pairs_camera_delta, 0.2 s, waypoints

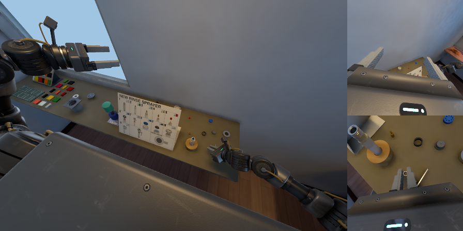R 227 202 715, -35 -1 94, 85 -43 31, 11. L -236 -224 433, 80 -30 52, 56 68 -47, 110. Camera 1602, 0 -58 -81

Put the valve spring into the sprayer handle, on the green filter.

R: position x=-27 y=-23 z=-38 rotation rx=+0.0 ry=+1.2 rz=+1.6 grip=-3 | L: position x=+0 y=+0 z=+0
